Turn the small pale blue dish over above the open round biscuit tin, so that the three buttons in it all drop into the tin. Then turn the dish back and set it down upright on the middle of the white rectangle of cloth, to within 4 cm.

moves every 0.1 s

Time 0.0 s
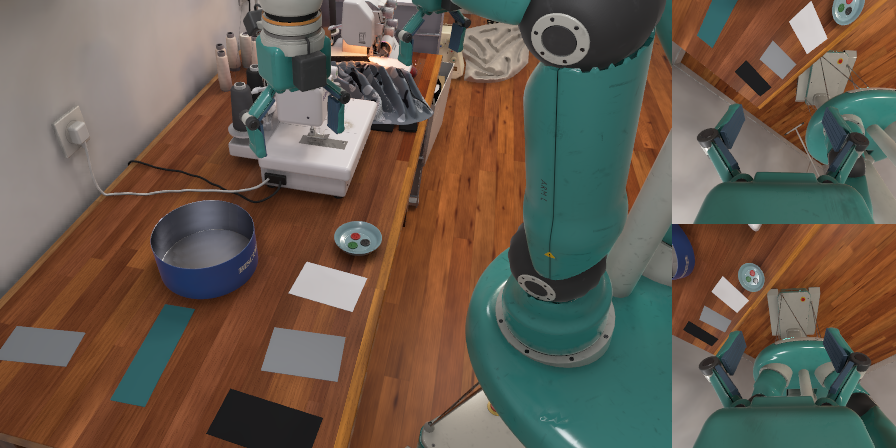C542 R544591464500600500586500552096e612542444 L492587392500600500585500552096e549529347

R500499500 L500499500500500500491
L504504504500502501500
L510513511500506504483
L517523518500509506500
L523529523499511507490
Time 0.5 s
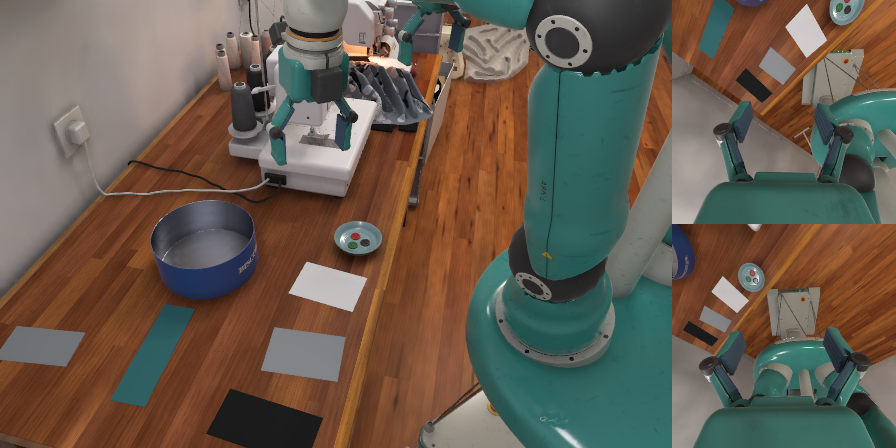C542 R544591464500600500586500552096e612543444 L497594397494600500590506544077e550529345

L526533526499512508500
L527534526500512508487
L527534526500512507500
L527534526500512507487
L527535526500512507500
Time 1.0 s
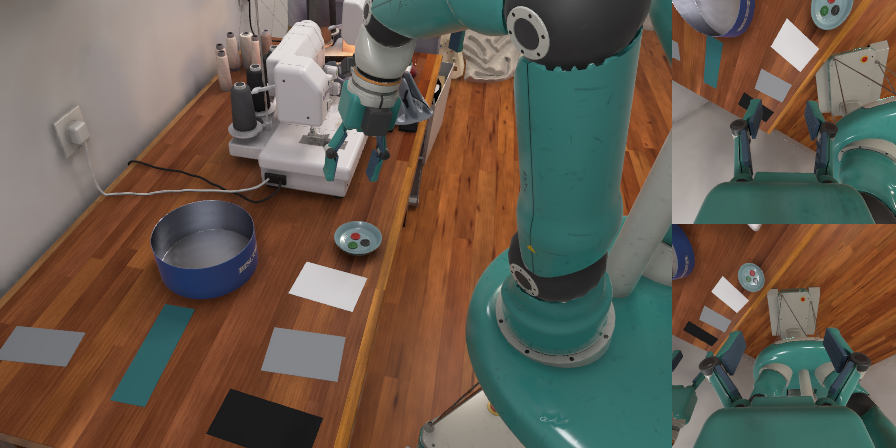C542 R544591464500600500586500552096e612543444 L511613412479598501595520522052e547529348

L527535526500512507487
L526535525500512507500
L524534523501511506488
L521533521501510506500
L519531520500510506487
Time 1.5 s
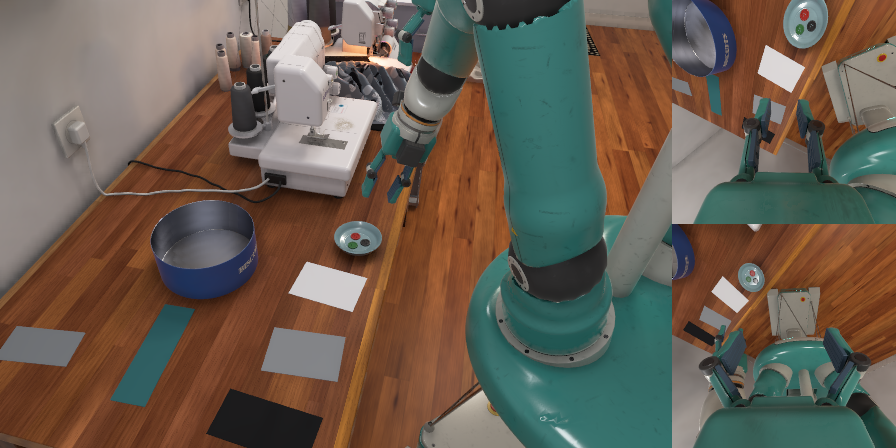C542 R544591464500600500586500552096e612543444 L524632424468594505595532503033e541530365

L517530519500509505500
L516529518500509505492
L514528517500509505500
L513529516500509506500
L512530516500509506500
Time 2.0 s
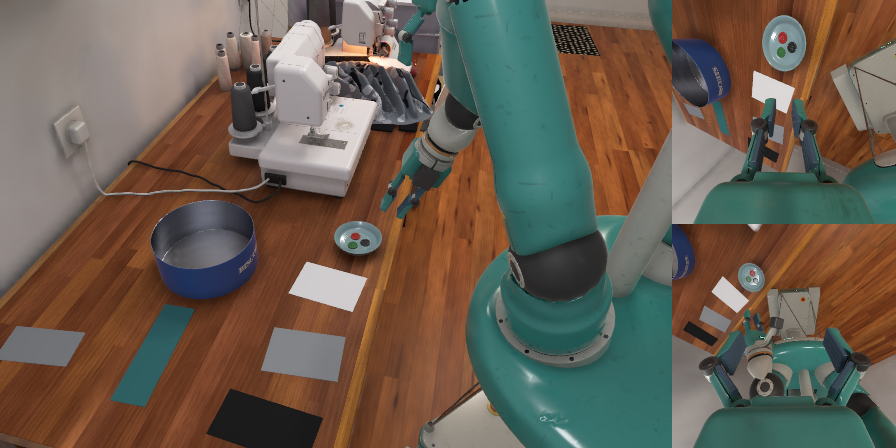C542 R544591464500600500586500552096e612543444 L531649434459591510590542487021e540534389

L511530516500509506500
L508532516500510506500
L506534516500511506500
L505531514500509505500
L503525510501507504500
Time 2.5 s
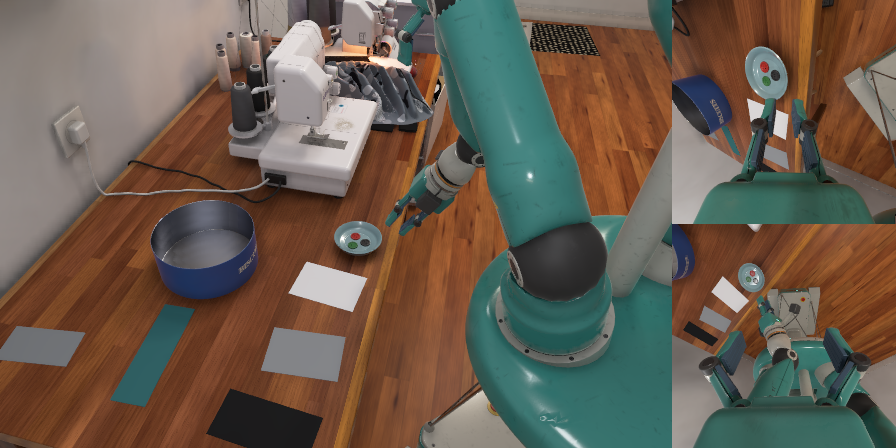C542 R543591464500600500586500552096e612543444 L535666443452586517582550472021e542547414

L501515506501505503500
hold
L500499500
hold
hold
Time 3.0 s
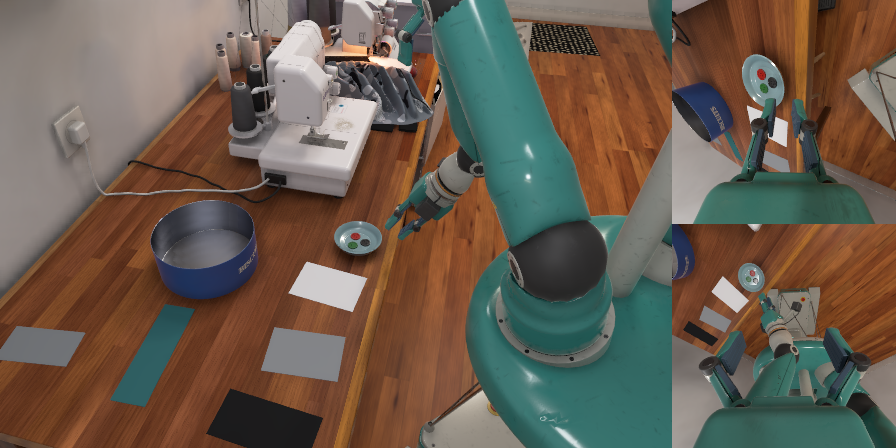C542 R544591464500600500586500552096e612543444 L535669444451585519580552469021e542552419

hold
hold
L500497499
hold
hold
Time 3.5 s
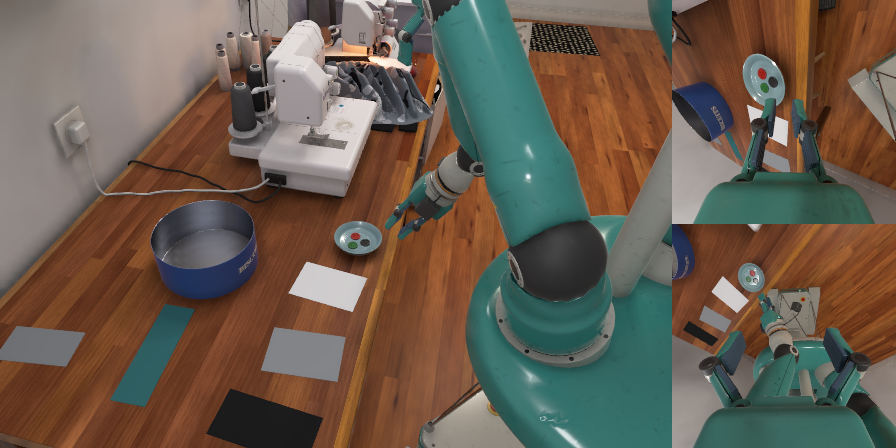C542 R544591464500600500586500552096e612543444 L535668443451585519580552469021e542551418

L499501500
L493509501
L487518502
L485522503
L487521504
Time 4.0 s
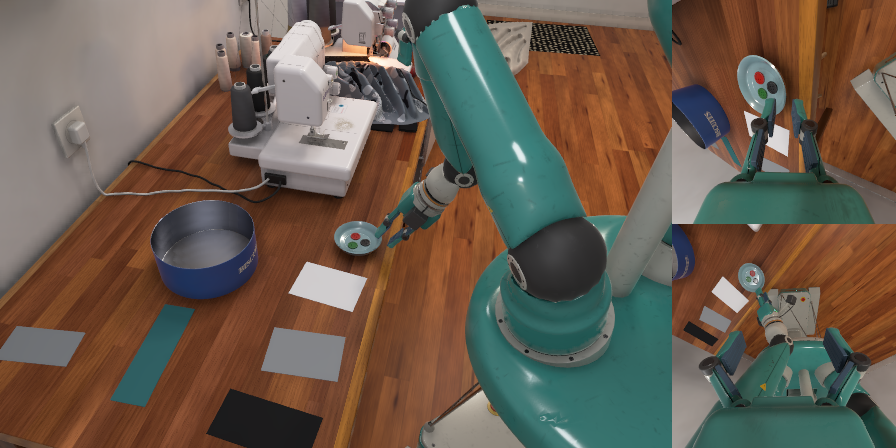C542 R543591464500600500586500552096e612543444 L530676444451585519580552469021e537558422

L491515503
R501498499 L495508502
L497503501
L499501501
L500500500
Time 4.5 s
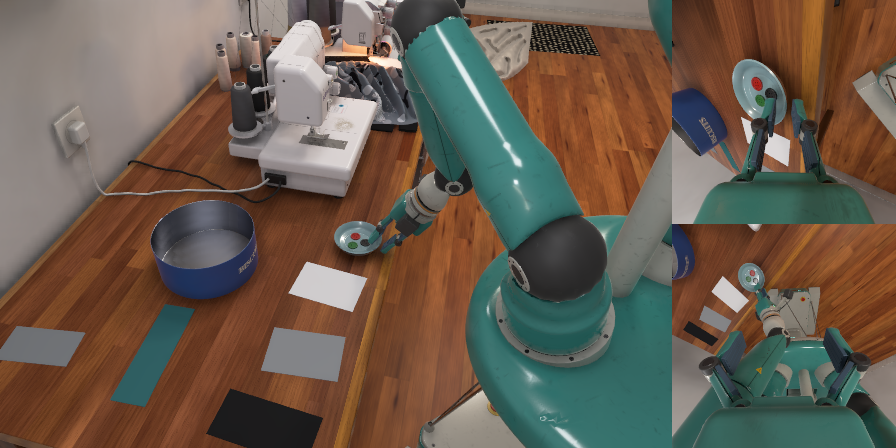C542 R544591464500600500586500552096e612542444 L527680446451585519580552469021e534563424

hold
L500499499
L500499499500500500479
hold
hold
